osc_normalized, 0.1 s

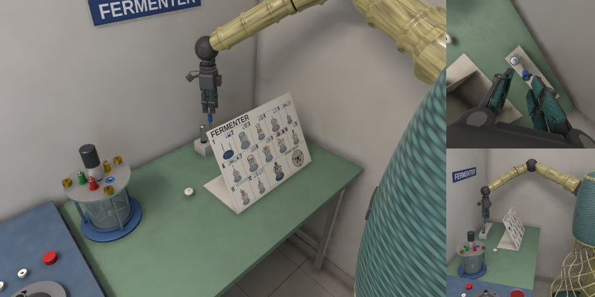R 853 -439 213, 0 0 -100, 38 -92 0, 37. Base. Camera 208 408 784, 46 -66 -59, -83 -56 -2

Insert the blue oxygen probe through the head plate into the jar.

[-0.006, -0.023, -0.006, 0.005, 0.000, -0.005, 0.35, 0.000, 0.000, 0.000]
